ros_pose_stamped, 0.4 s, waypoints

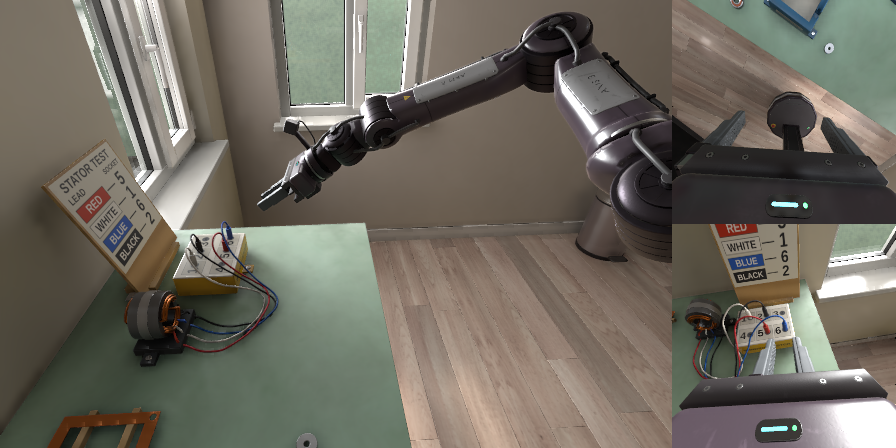R 365 -757 150, 69 -41 -60, -51 -86 0, 24. L 465 121 280, 0 0 -100, 0 -100 0, 110. Base. Camera 549 -98 534, -39 -74 -56, -88 47 -1
right_pose: {position: {x: 0.3653, y: -0.7569, z: 0.1500}, orientation: {x: 0.862, y: -0.235, z: 0.433, w: 0.119}}
right_gripper: {position: 0.0242}
left_pose: {position: {x: 0.4654, y: 0.1205, z: 0.2799}, orientation: {x: -1.000, y: 0.000, z: 0.001, w: 0.001}}
left_gripper: {position: 0.1100}
base: {forward: 0.0000, left: 0.0000, turn_left: 0.000}

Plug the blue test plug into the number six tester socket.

right_pose: {position: {x: 0.3635, y: -0.7560, z: 0.1560}, orientation: {x: 0.867, y: -0.237, z: 0.422, w: 0.115}}
left_pose: {position: {x: 0.4652, y: 0.1197, z: 0.2801}, orientation: {x: -1.000, y: 0.000, z: 0.001, w: 0.000}}
